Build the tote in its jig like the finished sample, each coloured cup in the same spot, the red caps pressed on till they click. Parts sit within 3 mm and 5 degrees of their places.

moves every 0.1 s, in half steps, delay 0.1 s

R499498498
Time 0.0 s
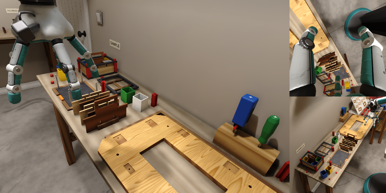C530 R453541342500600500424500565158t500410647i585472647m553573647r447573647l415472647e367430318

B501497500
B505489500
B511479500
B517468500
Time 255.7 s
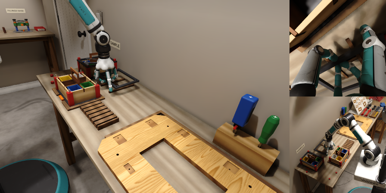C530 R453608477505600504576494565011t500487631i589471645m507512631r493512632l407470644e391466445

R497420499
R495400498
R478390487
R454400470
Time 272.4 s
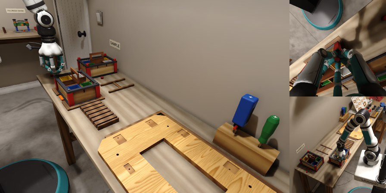C530 R389590464500600500576500564013t500485646i514495645m508511646r492511645l486495645e353436435

hold
hold
hold
R499500498
R499504496
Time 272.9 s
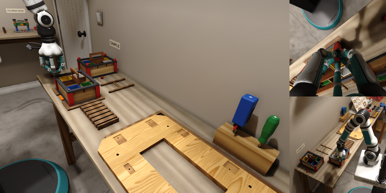C530 R388590464500600500576500564013t500485646i514495645m508511646r492511645l486495645e354436435

R499508496
R499510498
R500510500
R499510498
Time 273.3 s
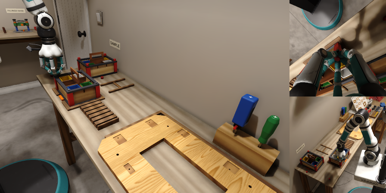C530 R388592464500600500576500564013t500485646i514495645m508511646r492511645l486495645e355437437

R499506498
Ri489503494m494491494r506490494l511503494
R499500498
hold
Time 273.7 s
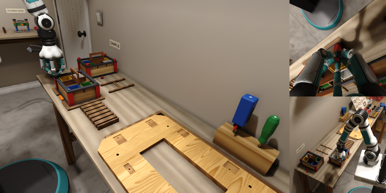C530 R388593464500600500576500564013t500485646i514495645m508511646r491511646l486495645e356438438

hold
Rt500504498i495502497m497495497r503495497l506502497
Rt500501500i499500500m500499500r501500500l501500500
Rt500499500i501500500m500501500r500501500l499500500
Rm500501500
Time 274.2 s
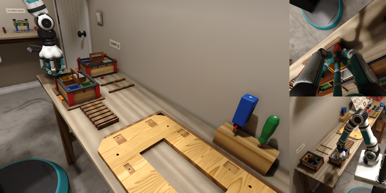C530 R388593464500600500576500564015t500484646i515495646m509512646r491513646l485495646e356438437

Rt500499499i501499499m501501499r499500499l499500499
Rt500499499r499501499
Rt500495500i505498500m503504500r497504500l495498500
Rm503505501r496505501l494498501
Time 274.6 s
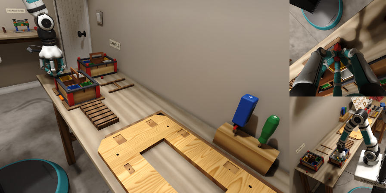C530 R388593464500600500576500564019t500482645i516494645m510514645r489514645l483494645e356438438

Rt500496501i505499501m503504501r497504501
hold
Ri502500501m501501500r500501500
R501498497t500499500r500501500
R501494497
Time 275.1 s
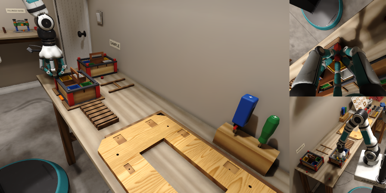C530 R388593464500600500576500564029t500478646i521493646m513518646r487518646l478493646e356438438

R499488498m500501500
R499484498
R499482498
R499486496
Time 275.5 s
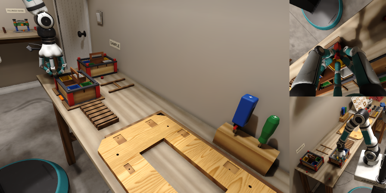C530 R388591464500600500576500564030t500477646i522493646m513519646r487518646l478493646e355437436

R499492496
hold
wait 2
Rt500503500i497501500m499498500r502497500l502501500
R502498499t500504500i496501500m498496500r503496500l504501500
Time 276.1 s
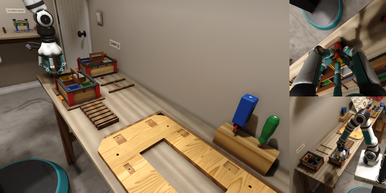C530 R388589464500600500576500564029t500477646i522493647m513519646r487518646l478493646e353436435

Rt500504500i495502500r503496500
R499498498t500504500i495502500m497496500r503496500l504502500
Rt500504500i495502500m497496500r503496500l504502500
Rt500504500i495502500r503496500l504502500
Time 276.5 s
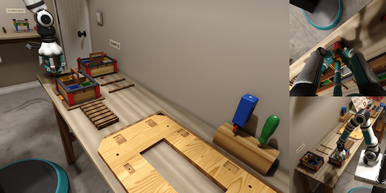C530 R388589464500600500576500564019t500483646i516495647m511514646r490514647l482494646e353436435

Rt500504500i495502500m497496500r503496500l505501500
R501500497t500504500i495501500m497496500r503496500l505501500
R501504497t500504500m497496500l505501500
R499510498t500503498i493502496m496495497r504495496l505502497
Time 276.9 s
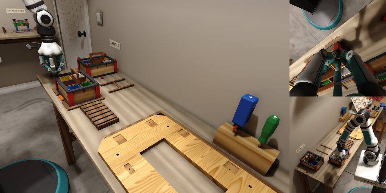C530 R388590464500600500576500564009t500487647i511496647m508511647r493510647l487496647e353436435

R499512498t500506497i491503495m495493495r506492495l508503495
R499514498t500501500i498501499m499498499r501499499l501501499
R499516498t500505498i492503496m495493496r505493496l508503496
R499520498
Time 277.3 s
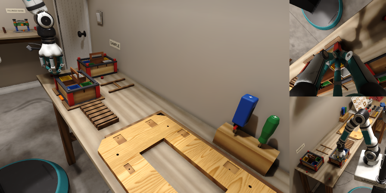C530 R388591464500600500576500564006t500488646i510497647m507509646r493509646l489496646e355437436

R499526498
R499530498
hold
hold
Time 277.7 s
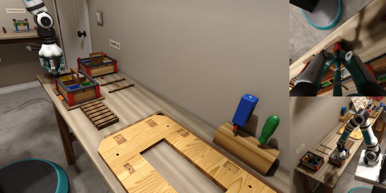C530 R388591464501600500576499564006t500489646i510497646m506509646r493508646l489496646e355437437

R499520498t500504498i494502497m496495497r504495497l506502497
R499512498t500501499i498501499m499498499r501498499l502501499
R499506498t500499500i501500500m501500500r500501500l499500500
R497496499m500501500
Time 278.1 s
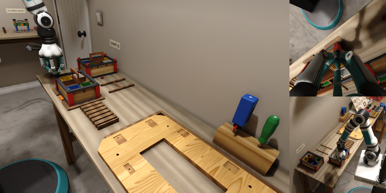C530 R388591464500600500576500564007t500488646i510496647m507509647r493509646l488496646e354437436

R493484505t500499500i501500500m500501500r500501500l499500500
R487472516t500499500m500501500r499501500
R470470539t500496500i505498500m503503500r497504500l496499500
R452476565t500493500i508498500m505506500r496506500l493498500
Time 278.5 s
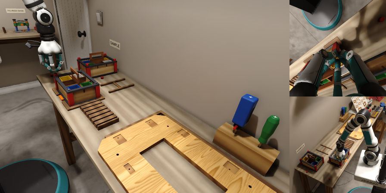C530 R385587469500600500577500564012t500486646i512496647m508511647r492511647l486495646e349435435

R440488585i507498500r496506500l494498500
R435496593
R431500595r499502500
R431500595
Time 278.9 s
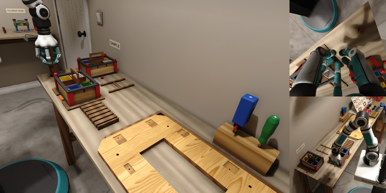C530 R372585488501600499577500564024t500480646i519494647m512516647r488516647l481494646e344436442

R433510594
R439526587
R457556561
R476580533
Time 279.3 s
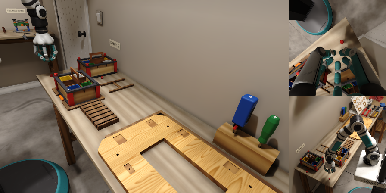C530 R359591506501600499576500564025t500480646i519494647m512517647r488516646l481494646e342442456

R493580509
R500562500
R500536496
R499518496
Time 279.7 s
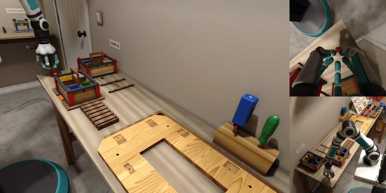C530 R358605508500600500576500564025t500480646i519494647m512517647r488516646l481494646e345450467

R499506498
hold
hold
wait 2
R501514497
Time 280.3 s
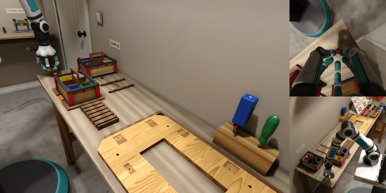C530 R358606508500600500576500564025t500480646i519494647m512517647r488516646l481494646e345450468

R503530497
R503538497
R501536497
R501528497
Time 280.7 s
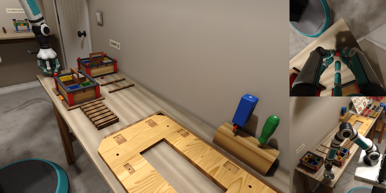C530 R358612508500600500576500564025t500480646i519494647m512517647r488516646l481494646e347455473

R501518497
hold
R499502496
hold
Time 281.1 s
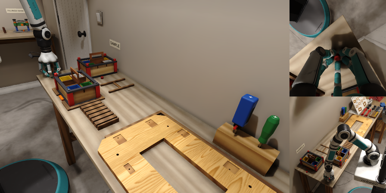C530 R358616508500600500576500564024t500480646i519494647m512516647r488516646l481494646e348457475

hold
Rt500503500i497501500m498497500r502497500l503501500
Rt500504500i496501500m497496500r503496500l504501500
Rt500504500i495501500m497496500
Rt500501500i499500500m499499500r501499500l501500500
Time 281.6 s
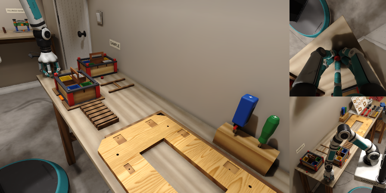C530 R358616508500600500576500564018t500483646i516495647m510514647r490514647l483494646e347457475

Rt500504498i494502497m497495497r503495497l506502497
Rt500507496i490503494m494491494r507491494l510504494
Rt500509496i487504493m492489493r508489493l513504493
Rt500508496l511504494
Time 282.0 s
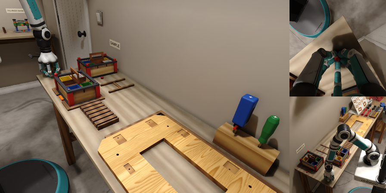C530 R358616508500600500576500564013t500485645i514495645m508511645r492512646l486495645e347457475

Ri489504494m493491494
hold
R501488497l511503494
R501470497
R501460497
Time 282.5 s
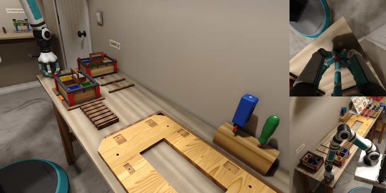C530 R358614508500600500576500564013t500485646i513496646m508511646r491512646l486495645e347455473

R499466498
R499478498
hold
hold
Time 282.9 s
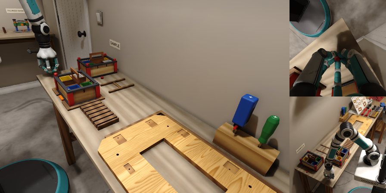C530 R358608508500600500576500564013t500485646i513496646m508511646r491512646l486495645e346452470

hold
R500478496
R500454496
R505426496
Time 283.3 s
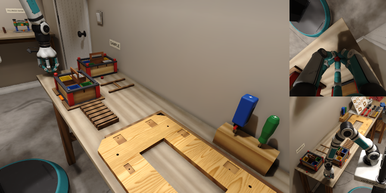C530 R358606508500600500576500564013t500485646i513496646m508511646r491512646l486495645e345449466

R516410492
R552420478
R587446465
R610474458
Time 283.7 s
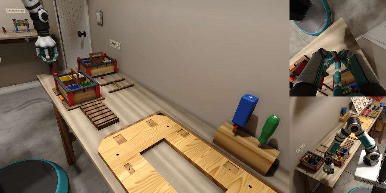C530 R366589505500600500576500564013t500485646i513496646m508511646r491512646l486495645e345441453

R618492455
R620500454
R617500453
R613500455
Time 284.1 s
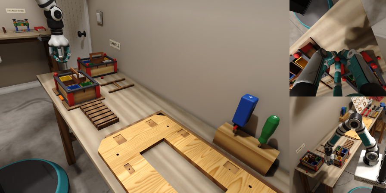C530 R390587496499600500577500564013t500485646i513496646m508511646r491512646l486495645e356442448

R607502455
R587506465
R563510474
R535510485
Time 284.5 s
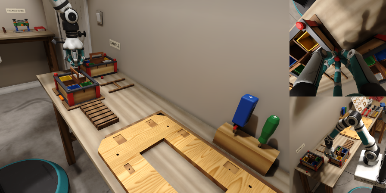C530 R411588488499600500576500564013t500485646i513496646m508511646r491512646l486495645e365445446

R516508492
R505504496
hold
hold
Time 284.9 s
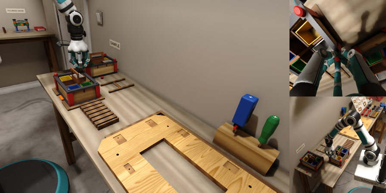C530 R415590487500600500576500564013t500485646i513496646m508511646r491512646l486495645e367446447

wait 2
R499502498
R499506498i489503494m492492494
R499508498
R499508498
